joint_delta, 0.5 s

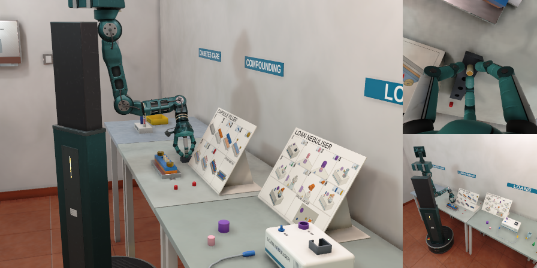R joints 40 2 94 -40 -93 -87, 287 -267 38, 7 -7 -100, 69 72 0, 24, tips 0 -21 152, 18 10 152, -17 10 152. Torso joints 830. Base. Camera -1369 -1661 655, 76 60 -23, 62 -79 0

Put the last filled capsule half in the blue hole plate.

R500500501500499500487t500509500i494497500m505497500 B500500500
